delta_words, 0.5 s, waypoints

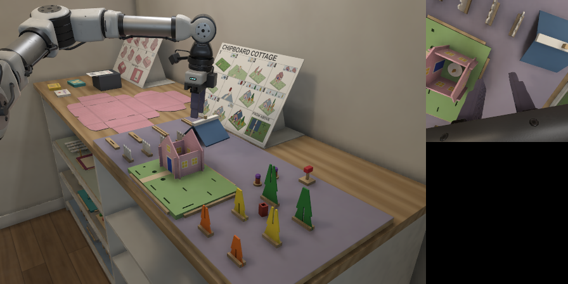R -47 328 925, -9 100 2, 28 1 96, 36. Base. Camera 481, 0 42 91, 100 1 0

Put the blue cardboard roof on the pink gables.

R right 10 down 10 away 69 ccw 32 tipright 3 B500500500
